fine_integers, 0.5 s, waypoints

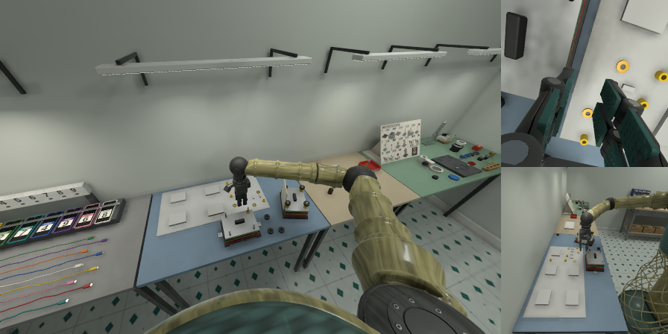R 694 -164 127, 0 -1 -100, 100 -2 0, 32. Base. Camera 132 -27 829, 73 -25 -64, -32 -95 0
69437,-16444,12672,22465,21912,-77,3243,0,0,0

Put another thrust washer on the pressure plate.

75894,-13511,4346,22498,21943,48,3243,-9,0,-5
